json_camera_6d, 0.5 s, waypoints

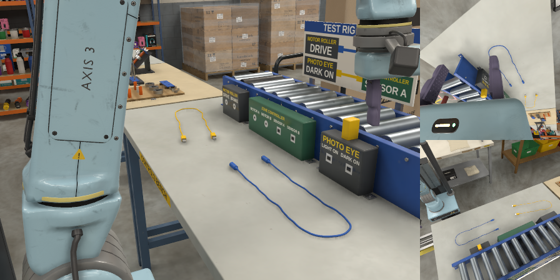R 225 -33 514, 8 95 32, -100 9 -3, 72. Base. Camera 448, -4 -93 -35
{"arm": {"position": [0.225, -0.033, 0.514], "rotation": [0.059, 0.313, -0.948, -0.995, 0.094, -0.031], "gripper": 0.072}, "base": [0.000, 0.000, 0.000]}

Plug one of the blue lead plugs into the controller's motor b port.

{"arm": {"position": [0.225, -0.033, 0.516], "rotation": [0.059, 0.312, -0.948, -0.995, 0.094, -0.031], "gripper": 0.072}, "base": [0.001, 0.073, 0.192]}
